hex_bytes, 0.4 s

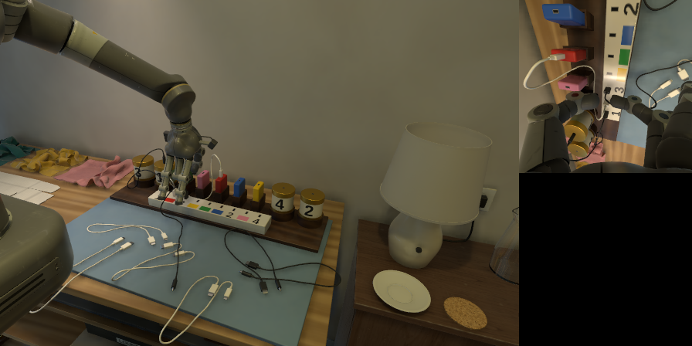R -199 471 905, 5 98 21, -33 22 -92, 16, tips 0 -22 157, 30 124 158, 0 18 158, -30 119 162. Base. Camera 627, 2 45 89, 100 -4 0

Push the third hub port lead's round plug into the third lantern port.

8DF9C84A36CA862A15E1C8007F88118008137F080082C8238008127FC800800800
